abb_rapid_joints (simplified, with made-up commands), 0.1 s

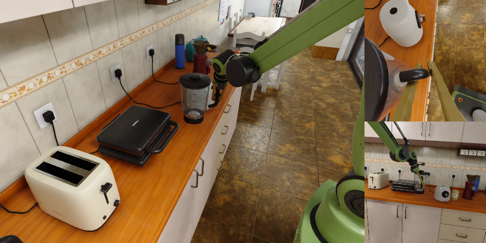R joints 20 15 133 -18 66 45, 659 -296 183, 28 -40 -87, -86 -50 -4, 13. Torso joints 299. Camera 219 593 728, 48 -66 -57, -81 -59 0
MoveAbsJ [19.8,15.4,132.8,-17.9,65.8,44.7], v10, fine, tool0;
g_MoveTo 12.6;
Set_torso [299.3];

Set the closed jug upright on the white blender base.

MoveAbsJ [20.9,12.2,126.9,-16.7,64.4,44.0], v300, fine, tool0;
g_MoveTo 0.0;
